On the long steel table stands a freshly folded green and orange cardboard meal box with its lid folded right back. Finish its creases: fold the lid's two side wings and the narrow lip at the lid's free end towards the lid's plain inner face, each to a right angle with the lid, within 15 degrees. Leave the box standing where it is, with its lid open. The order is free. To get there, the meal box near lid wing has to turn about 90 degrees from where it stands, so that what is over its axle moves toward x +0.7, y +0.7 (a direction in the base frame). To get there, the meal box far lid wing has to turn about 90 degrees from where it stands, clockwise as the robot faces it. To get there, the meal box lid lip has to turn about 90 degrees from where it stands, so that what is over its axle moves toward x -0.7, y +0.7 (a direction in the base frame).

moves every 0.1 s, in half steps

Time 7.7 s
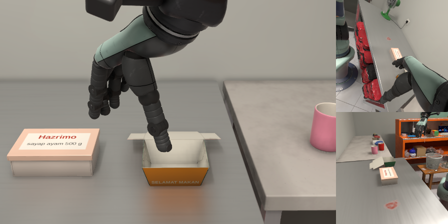C526 R488556352500600500428500569096t515488623i521606624m504606625r487607622l472604602e419498315

hold
Rt507504501i500503499m500501500
Rt537527501i501509496m500509499r500504499
Rt557557487i503525486m500522495r499513495l497504497
Rt549581466i505530479m500538483r497528485l494509493
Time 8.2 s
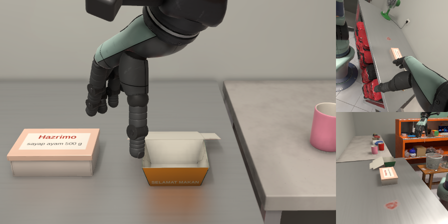C526 R488556352500600500428500569088t554514623i522616620m504618624r487612620l471605602e419498315

Rt509585454i504527478m500534480r496530480l490516486
Rt484559465i503515485m501521484l491516485
Ri501505494m501508492r498509492l495507493
Rt489508496i500499500m500502498l498501498
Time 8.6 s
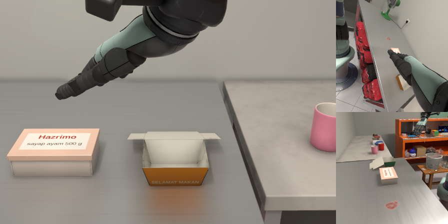C526 R488556352500600500428500569031t563599577i526639602m505652604r483642600l462620590e419498315

Ri499482510m500489508r500496504l499500499
Rt502498502i498460509m500464517r502476513l501492504
Rt505495503i498450499m500445510r503453513l504473508
Rt505495503i498465491m500449498r503450502l506458502
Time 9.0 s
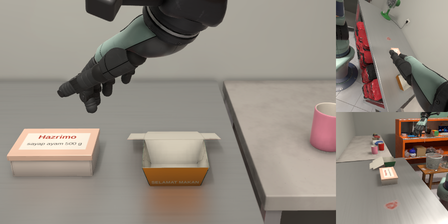C526 R488556352500600500428500569000t562599578i524597613m504614619r485615614l463605598e419498315

Rt503497501r502465494l505466495
Ri500495497
Rt500499500m500497498r500493496l500495497
Rt501498501m500497500r500496500l500496499
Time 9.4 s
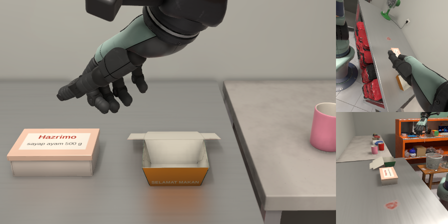C526 R488556352500600500428500569000t564596579i523581605m504585612r487580607l468571593e419498315

Rt504488508m500497504r501495504l501495503
Rt505487507m500505504r501499504l502495503
Rt515479508m500516502r500512502l502498503
Rt528462506m500516501r499516502l499512502
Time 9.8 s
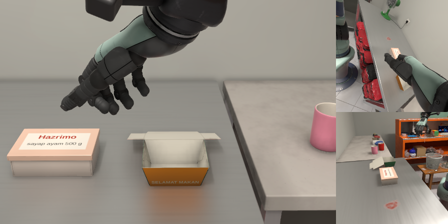C526 R488556352500600500428500569000t571581587i523580605m504590616r488580611l470566596e419498315

Rt526461505m500517500r499516501l498513502
Rt519456501m500515499r498516499l497513501
Rt506460502m500513499r498516498l497513499
Rt498462503m500510499r499515497l497513498
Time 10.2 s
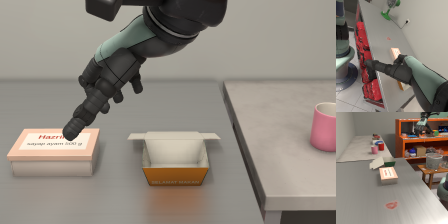C526 R488556352500600500428500569052t599529593i523580605m504611615r485603611l467584598e419498315

Rt495463500m500507500r499511498l498513497
Rt494464495m500506500r500508499l498510498
Rt494473496m500506501r500506500l499508499
Rt492484500m500505500r500505500l499506499
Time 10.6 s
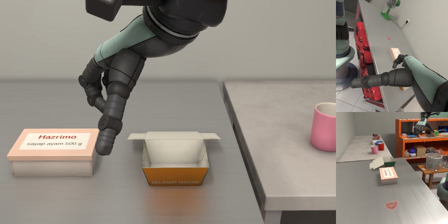C526 R488556352500600500428500569096t593489592i523580605m504620616r485615609l464597596e419498315

Rt490492505m500506500r499505500l499505499
Rt484494510m500506499r499505500l499505499
Rt480493511m500506499r500505499l500504500
Rt481496510m500506499r500506499l500504499
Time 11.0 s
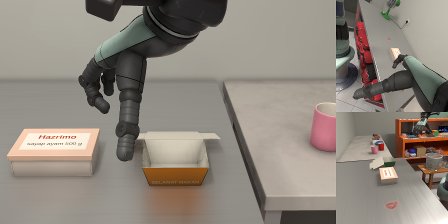C526 R488556352500600500428500569096t574478603i523580605m504629615r484623609l463605594e419498315

Rt481495507m500505499r500506498l500504499
Rt480495506m500505499r499505498l499504499
Rt478498506m500505498r499506498l499504499
Rt478498505m500505498l499504499
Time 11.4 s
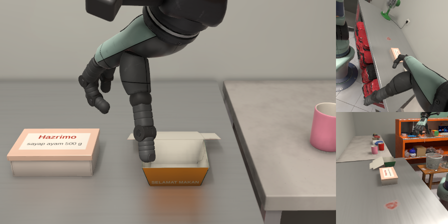C526 R488556352500600500428500569096t548475614i523580605m504636613r483631607l462611593e419498315

Rt477498502m500505498r500505498l500504498
Rt475499501m500505498r500505497l500504498
Rm500505498r500506496l500504497
Rm500505497r500505496l499504498
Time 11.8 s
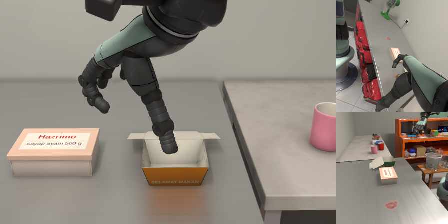C526 R488556352500600500428500569096t518473617i523580605m504643610r483638603l462616591e419498315

Rm500505497r499505496l499503498
Rm500505496r499504496l499503497
Rr499503497l499504496
Rl500503497
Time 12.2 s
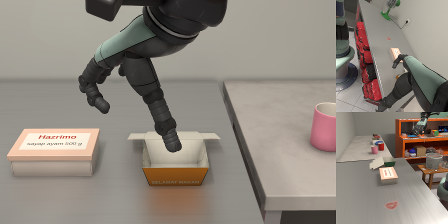C526 R488556352500600500428500569096t516473616i523580605m504649606r482644598l460621587e419498315

hold
Rr500501500
R499500516l500501500
R496502540
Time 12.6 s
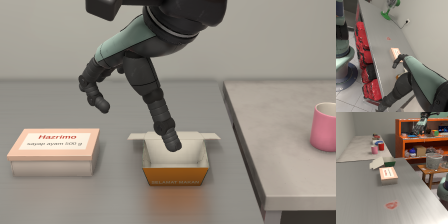C526 R488556353500600500428500569096t516473616i523580605m504649606r482645597l460623585e419498315

R494506576502498502500
R491510606504498502500
R490516626
R489522636506498502500
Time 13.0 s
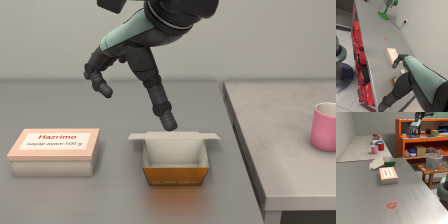C526 R487557369499600501427498568096t516473616i523580605m504649606r482645598l460623585e422499317

R489530636
R489536638506498502500
R487542636
R487546636506498502500
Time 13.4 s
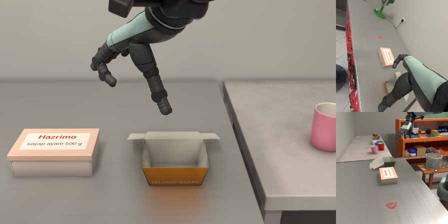C526 R485563390498600503426496568096t516473616i523580605m504649606r482645598l460623585e429501322

R487552632
R489556630506498502500
R489562628506498502500e560528549
R490566626506498502500
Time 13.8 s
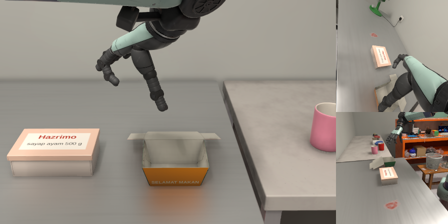C526 R484571410496600505426494567096t516473616i523580605m504649606r482645598l460623585e437504329

R490572622506498504500
R490578618506498502500
R490588612508498502500
R493594604508498502500
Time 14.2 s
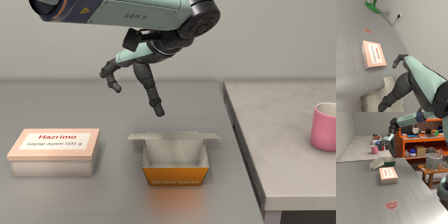C526 R482584429494600508425490566096t516473616i523580605m504649606r482645598l460623585e447510339

R494596586
R495592564506500502500
R496572538
R499544520
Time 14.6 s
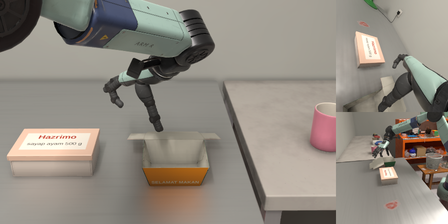C526 R481597439493599510425488565096t516473616i523580605m504649606r482645598l460623585e453517347

hold
hold
hold
R500504502
R499522514
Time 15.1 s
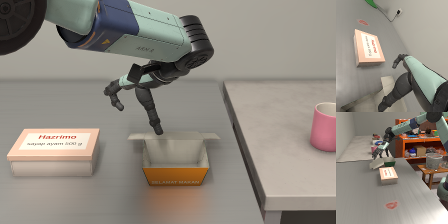C526 R481598439493599511425488565096t516473616i523580605m504649606r482645598l460623585e454517348

R501544528500498500500
R499564528
R499576520498498498500
R498592508493500490500
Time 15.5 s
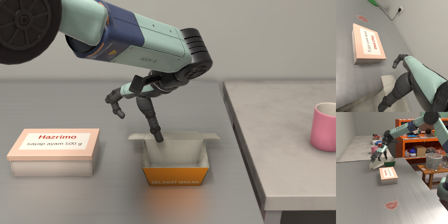C526 R481606443493599511425488564096t516473616i523580605m504649606r482645598l460623585e457521352

R502604504487500481500
R510592503487500483500
R520570501493500490500
R524542499504500504500
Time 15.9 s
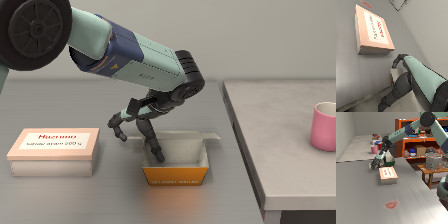C526 R482621443500600504424498565096t516473616i523580605m504649606r482645598l460623585e458525357

R520524499513500517500
R514506497519502527500
R512494497520504531500
R514492495522502537500t499502501
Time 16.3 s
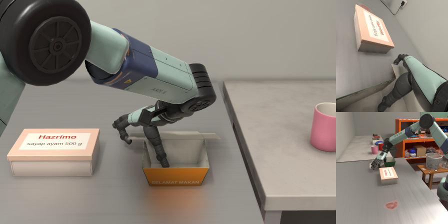C526 R484622444491599511425486565096t516472616i523580605m504649606r482645598l460623585e464529355

R514490493524502541500t504502501
R516490491526500545500t505502501
R517490489526500545500t505502501
R517492489524502543500t505501501
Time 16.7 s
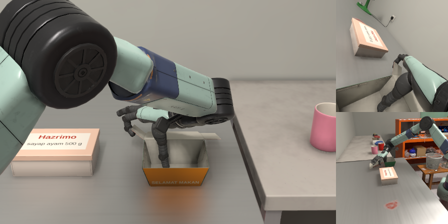C526 R486618443473594522430465563096t519473616i523580605m504649606r482645598l460623585e471534351

R516496491522506539500
R514502495518512533500t505499500
R514508499513518527500
R510514503507522518500t505499499
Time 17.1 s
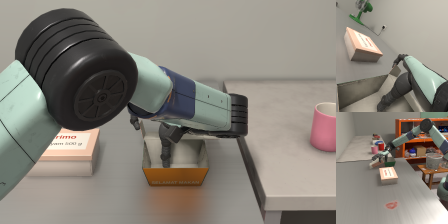C526 R488615443460587531439450562096t519473617i523580605m504649606r482645598l460623585e476537348

R510516505503524512500t504499499
R504514504504520508500t505497498
R500506500t508496498
R496490500
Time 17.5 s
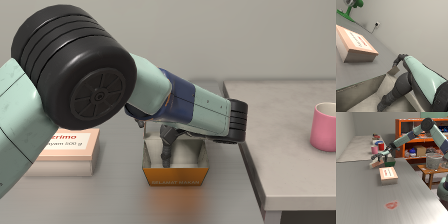C526 R489614444462586535447449568096t519473616i523580605m504649606r482645598l460623585e476536346

R490474497t506497498
R486444499t501499499
R482420499502504504500t501500500
R490414499498512504500t506500500
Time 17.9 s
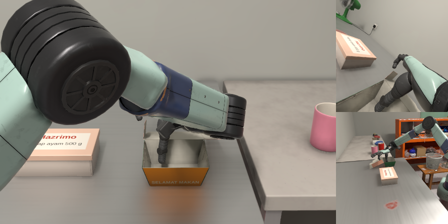C526 R487608444461584537450447568096t524470615i523580605m504649606r482645598l460623585e474532343

R502424498494522506500t509501500
R518442499490534507500t507501501
R526456497488542507500
R534470498486546507500
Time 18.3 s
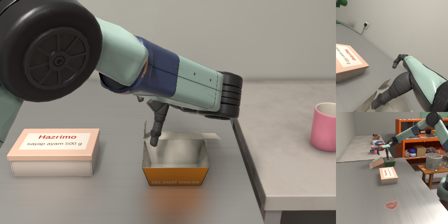C526 R489598444463585538462449577096t534475617i523580605m504649606r482645598l460623585e468525340

R540476498486546507500
R546482498486548507500
R550486497486548507500
R552490497486548507500t500498499
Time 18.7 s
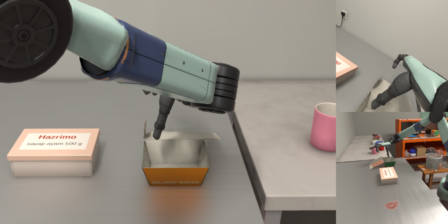C526 R496595444470586540485454588096t534474617i523580605m504649606r482645598l460623585e462519337

R556494497486546507500
R558496499486546507500
R558500499484546507500
R558502499484548507500
